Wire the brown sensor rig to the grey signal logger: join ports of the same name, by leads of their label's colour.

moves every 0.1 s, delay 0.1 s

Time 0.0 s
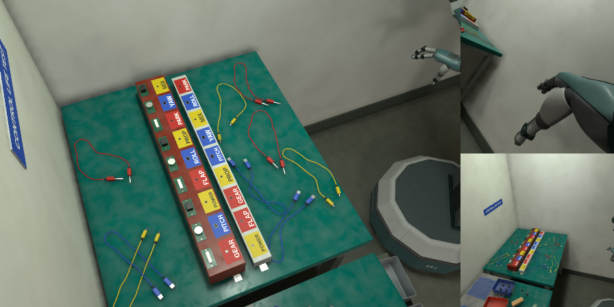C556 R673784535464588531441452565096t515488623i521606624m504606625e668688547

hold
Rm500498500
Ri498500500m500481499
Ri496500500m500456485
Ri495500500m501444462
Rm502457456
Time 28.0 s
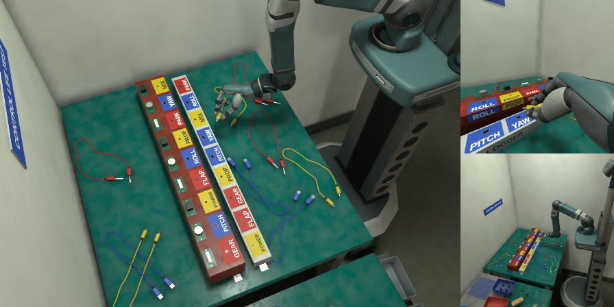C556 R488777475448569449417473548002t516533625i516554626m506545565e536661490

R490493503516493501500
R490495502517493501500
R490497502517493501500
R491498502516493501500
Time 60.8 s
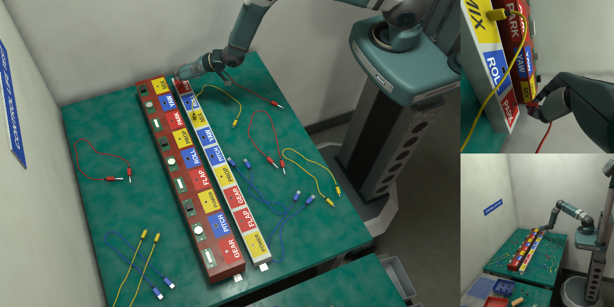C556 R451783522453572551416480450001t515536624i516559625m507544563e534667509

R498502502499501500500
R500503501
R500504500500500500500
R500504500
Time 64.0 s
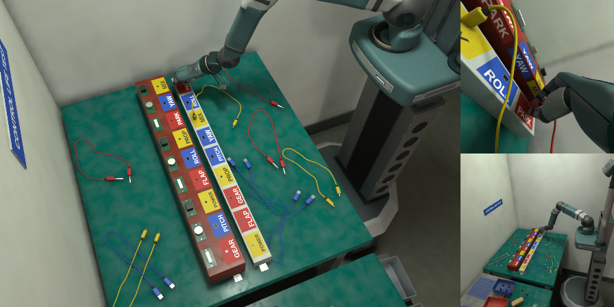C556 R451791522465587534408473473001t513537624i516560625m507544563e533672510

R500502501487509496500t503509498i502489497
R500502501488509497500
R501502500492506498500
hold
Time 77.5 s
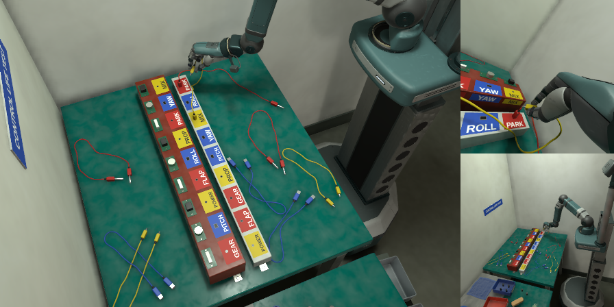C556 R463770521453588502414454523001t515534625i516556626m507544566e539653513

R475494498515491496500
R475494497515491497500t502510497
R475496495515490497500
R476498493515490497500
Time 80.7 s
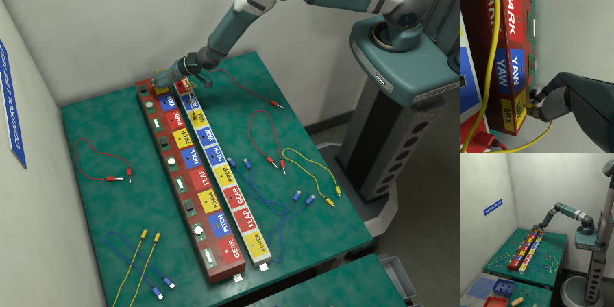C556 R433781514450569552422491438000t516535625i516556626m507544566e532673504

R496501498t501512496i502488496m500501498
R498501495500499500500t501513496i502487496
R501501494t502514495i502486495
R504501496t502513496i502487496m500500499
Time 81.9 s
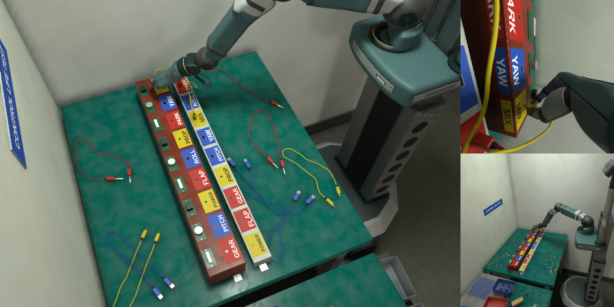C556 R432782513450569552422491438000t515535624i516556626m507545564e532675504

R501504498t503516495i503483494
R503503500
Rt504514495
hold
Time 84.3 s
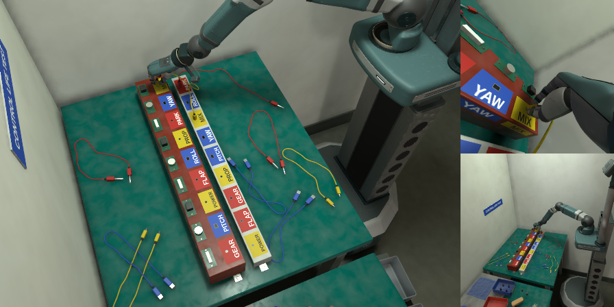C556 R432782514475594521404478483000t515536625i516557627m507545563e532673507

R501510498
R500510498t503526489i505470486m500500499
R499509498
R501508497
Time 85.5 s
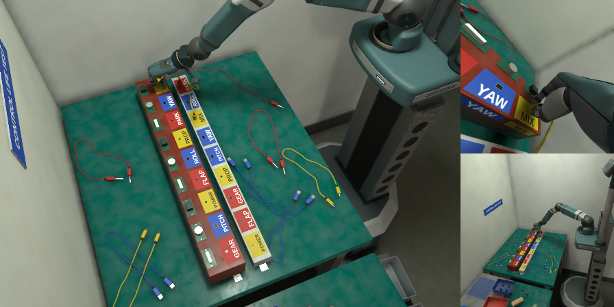C556 R432783514474595520404478484000t512538624i516557627m507545563e532674506

R501507499
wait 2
R501509500
R501510500
hold
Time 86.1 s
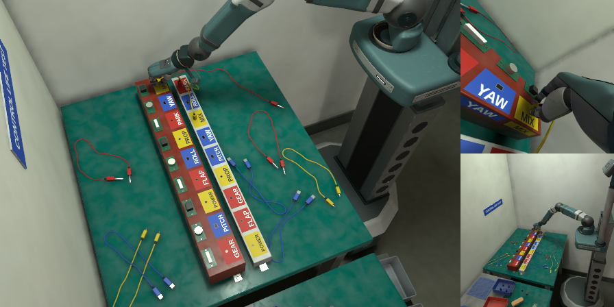C556 R432783514474594520404477484000t512538624i516557627m507545563e532674506

hold
R501506500
R500503500
R500503500t505516494i503478491m500500502
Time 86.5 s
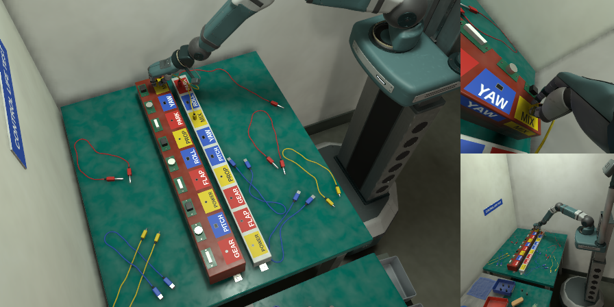C556 R432783514474594520404477484000t512538624i516557627m507545563e532674506

Rt504501499i501496497m500499504
Rt503490501i498512500m500499510
R501503499t503488500i495514499m500500508
Rt503488501i497512499m499500509
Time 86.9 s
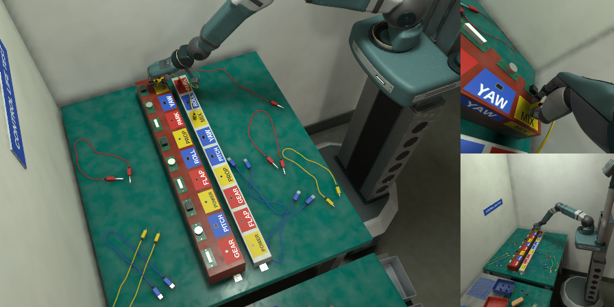C556 R432784514475595520404478484005t514533624i517562626m507544569e532674506

Ri498504499m499500507
Rt501494501i500499500
R500501500t501495501i500498500m500500504
R501495499t501495501m500501502
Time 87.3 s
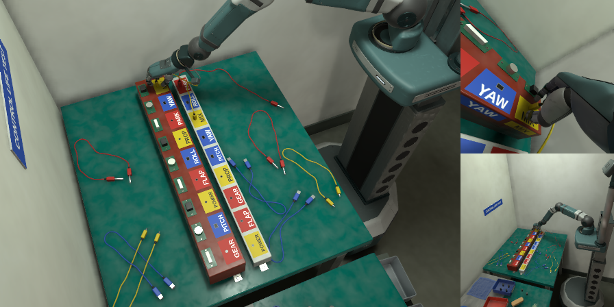C556 R432783513475595520404478484014t515528624i515569625m506543576e532674506

R502486498t501495501m500501502
R502476497t500499500
R504471496500499500500t500502500m500500499
R505470496t499503500m500500497
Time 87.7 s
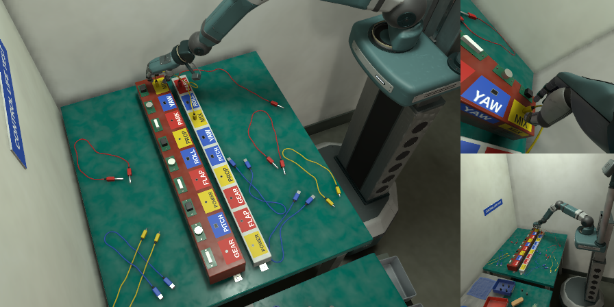C556 R433778513475595520404478483018t516523625i515568625m506544578e533668506

R505473496
R503483498
Rm500500499
hold
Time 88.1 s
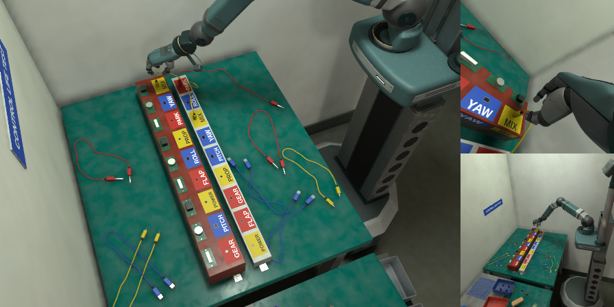C556 R435767511475595520404478483015t515526625i515567625m506544575e536659505

hold
R509494491503496500500t500497500i500503500
R519489481507491499500
R529492472508489499500
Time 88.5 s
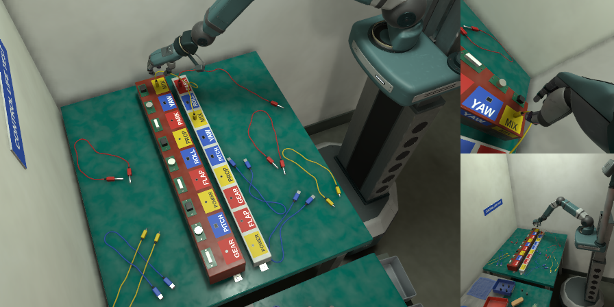C556 R438765509474594522405479478017t515525625i515569625m506544575e537657504

R535500466508488500500
R538506464508487500500
R539509464508487500500
R539510463508487500500
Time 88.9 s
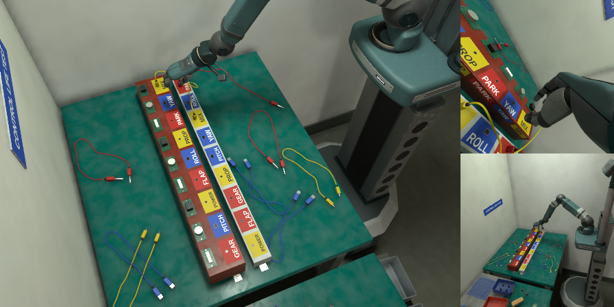C556 R453765495469591528411483458020t515523625i515570625m506544575e541648498

R538512463507487500500
R537513464507486500500
R537514464507486500500
R538515464507486501500
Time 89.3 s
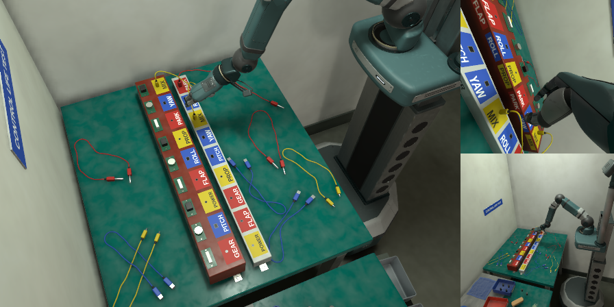C556 R470770479462587531422488439020t515523625i515570625m506544575e544645490

R538516464506486501500
R538517464506485501500
R538518465507485502500
R537519466507484502500
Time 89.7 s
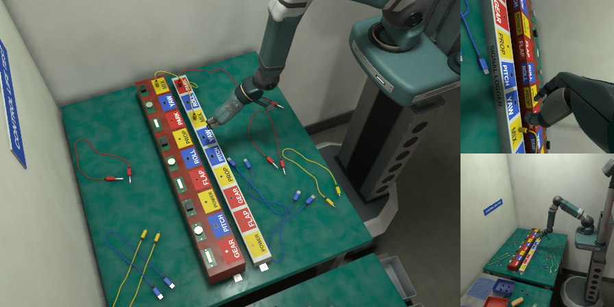C556 R486777464453583531438494422020t515523625i515570625m506544575e545647480

R536520466507484502500
R535523467506484502500
R532524470506485503500
R525524477506487503500
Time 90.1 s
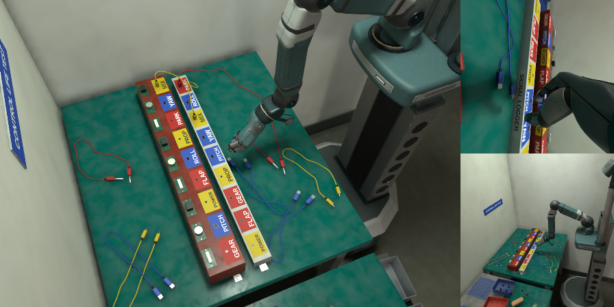C556 R501786450443578527459501409020t515523625i515570625m506544575e545654468

R518522484505490502500
R510514491503494501500
hold
hold
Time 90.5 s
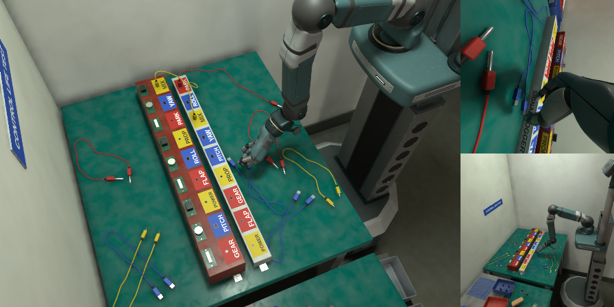C556 R507794445437574524470506405020t515523625i515570625m506544575e545662460

hold
hold
R494502498500500501500
R489504497500500502500
R489507498500500502500
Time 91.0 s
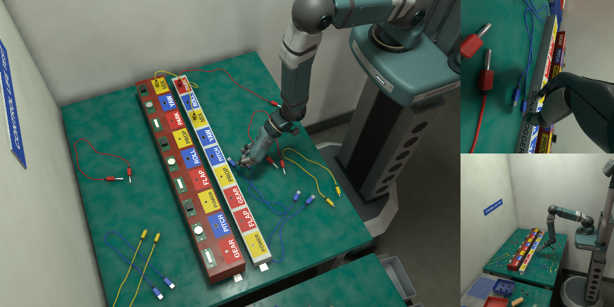C556 R506794444436574524471505405020t515523625i515570625m506544575e545663460

R491510498
R493512498500500501500
R495513499
R497512499500500501500
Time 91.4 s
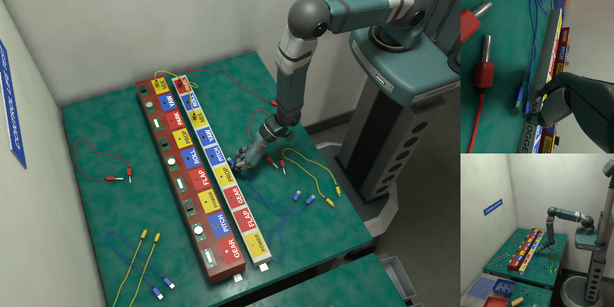C556 R502799443435572524470505405020t515523625i515570625m506544575e543668460

R500511500
R501506500
R503502501
R506500503
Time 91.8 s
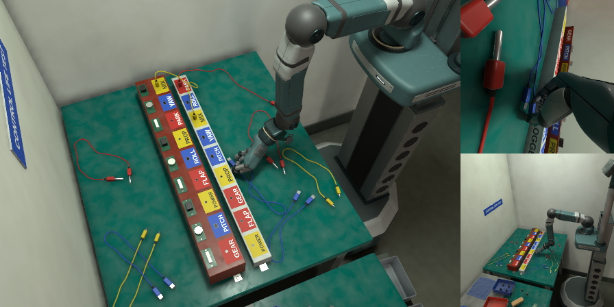C556 R502803443435572524471504405020t515523625i515570625m506544575e542672459

R508500504
R508500505
R507500505
R507500505
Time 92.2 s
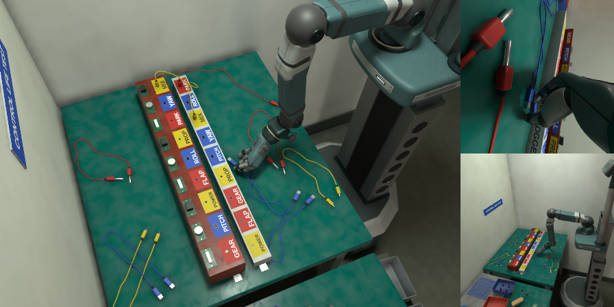C556 R505803445435572524470504405020t515523625i515571625m506544575e542672459

R507499505
R504495503500500499500
R500490500500501498500
R496488499500501496500
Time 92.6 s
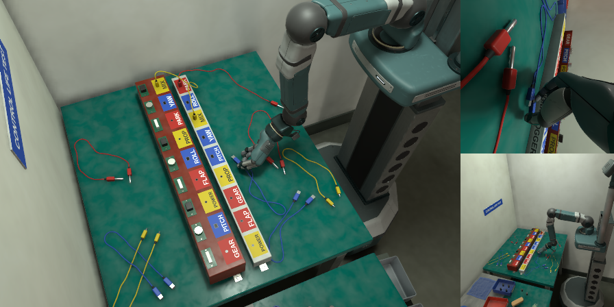C556 R507801446435572524470505405020t515523625i515571625m506544575e542671460

R494488498500502494500t500508500i500495500
R492490496500503492500
R491493495500504490500i500495500
R493496497500503493500t500504500i500495500
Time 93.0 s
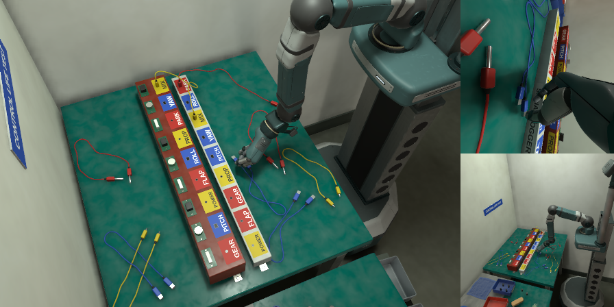C556 R505797445444578527467508406012t515529625i516567626m506544575e544663461

Rt500503499i500497499m500500499
Rt501507498i501493498m500500498
Rt500503499i500498499m500500499
R500500500500500499500t500498500i500500501m500500501
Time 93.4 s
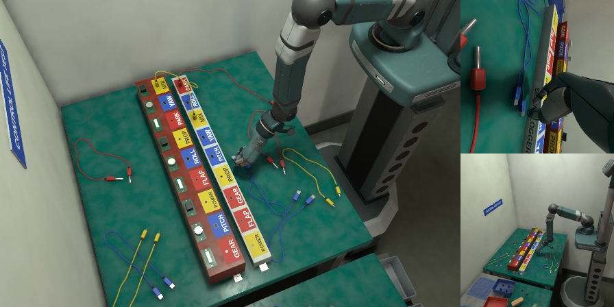C556 R504796445448581528465510407003t516534624i516561624m506544573e545661461

R499503500499503496500t499500500i500501500m500500501
R497506499497507493500t500505499i500496499m500500497
R497508499497506493500t500498500i499500500m500499500
R498509499499504496500m500500501
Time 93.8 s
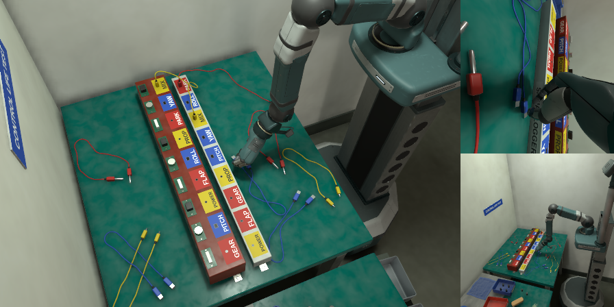C556 R503798444455585529460510409001t515536623i516560624m506544573e545661462

R499508499t500495501m500500502
R500506500
R502503501500500500500
R504501503
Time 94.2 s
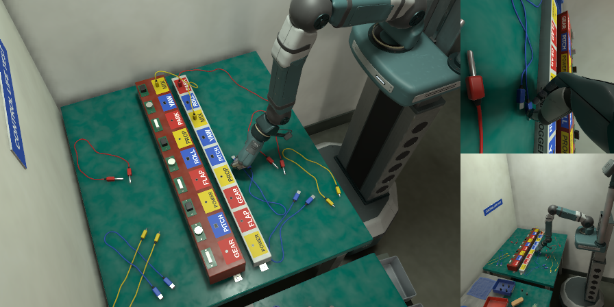C556 R503801444458586529459511410006t515532624i515562625m506544574e544663462

R504502503
R504502503
R504502503
R503503503500501500500
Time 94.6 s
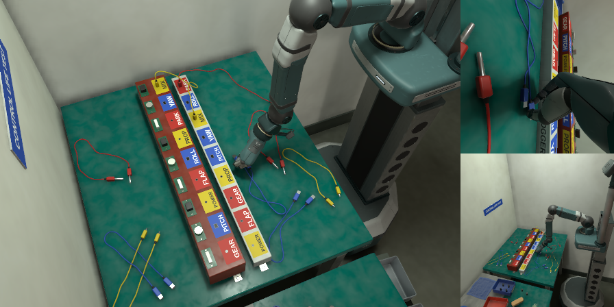C556 R505801446458586529459511410007t515531624i515562625m506544574e544663462

R503503503
R503502503
R502501502
hold
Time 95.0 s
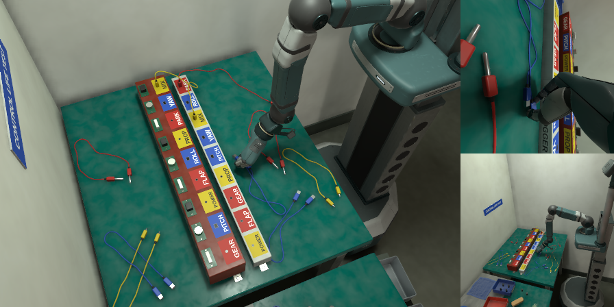C556 R506802446458586529458510410008t515531624i515564626m506544574e543664462

Ri500497500
Rt500505500i500499500
hold
Rt500501500i500497499
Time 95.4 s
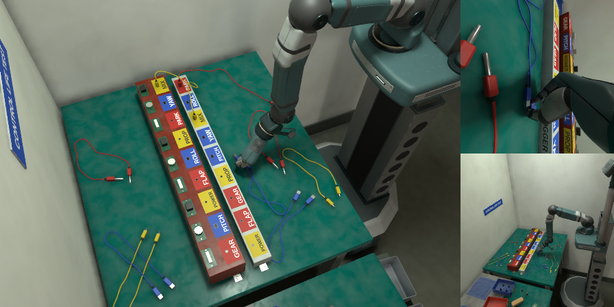C556 R506802447458586529458510410008t515532624i515564626m506544574e543664462

Rt501503499i501492498m500500499
Rt501506498i502488497m500500497
Rt501508497i502488497
Rt501509497m500500497
